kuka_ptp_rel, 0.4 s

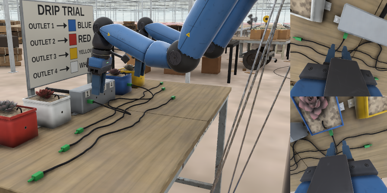R joints 4 21 90 0 -103 2, 585 -250 900, 14 -1 -99, -11 -99 0, 25. L joints -13 23 87 -3 -102 19, 583 112 896, 14 2 -99, 13 -99 0, 25. Torso joints 701. Base. Camera 11 992 1144, 39 -89 -25, -92 -40 1

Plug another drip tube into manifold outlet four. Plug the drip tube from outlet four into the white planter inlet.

R: PTP_REL {A1 6.81, A2 0.40, A3 -0.02, A4 -2.44, A5 -0.81, A6 16.07}
L: PTP_REL {A1 4.03, A2 -2.48, A3 4.32, A4 -2.56, A5 -2.99, A6 19.44}
